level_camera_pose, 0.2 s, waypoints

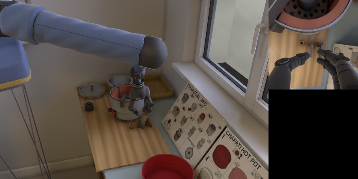R 47 950 1409, 9 99 11, 94 -12 31, 23, tips 0 -24 176, 15 22 178, -15 22 178. Camera 1847, 0 50 87, 100 -1 0
R512738602509599511594488531023t500500500i500500500m500500500

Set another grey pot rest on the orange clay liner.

R512744602498600507596500529023t500501500
